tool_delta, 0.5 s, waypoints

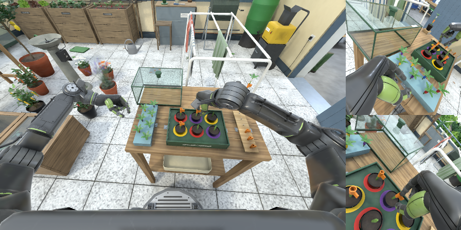R 124 434 372, -2 100 6, -28 -6 96, 8, tips 15 29 124, 15 62 124, 7 43 74, -10 40 66, -22 39 59. L -227 460 377, 65 53 -54, -57 -14 -81, 10, tips 15 -29 124, 16 -64 125, 6 -43 75, -10 -40 66, -21 -39 60. Base. Head 0 52. Camera 549, 0 78 62, 100 0 0

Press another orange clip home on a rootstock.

R500511495503500500502t500500500i499503502m500501501r500500500l501500500 L499498500500500500501t500499500i500500500m500500500r500500501l500500500 B500500500 E500500
